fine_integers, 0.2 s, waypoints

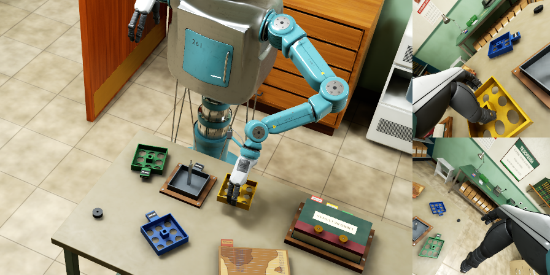R 470 -51 517, 0 0 -100, 100 0 0, 96, tips 15 -12 123, 21 106 124, 4 106 125. L 528 341 70, 0 0 -100, -98 -18 0, 60, tips 16 -10 125, 21 -84 125, 4 -85 125. Base. Camera 1768 782 1530, -66 -30 -68, -49 87 9
46980,-5067,51671,-22179,-22205,31,9600,1501,-1199,12308,2123,10562,12426,403,10632,12533,52752,34071,7045,-24103,20121,-62,5986,1587,-960,12451,2067,-8442,12533,377,-8451,12512,0,0,0

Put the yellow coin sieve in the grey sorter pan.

46978,-5100,51723,-22210,-22222,0,9600,1500,-1198,12308,2123,10560,12426,403,10630,12534,53997,24536,15880,-24184,20175,-32,4526,1754,-4012,11882,2071,-6751,12431,389,-7184,12303,1,-1,0
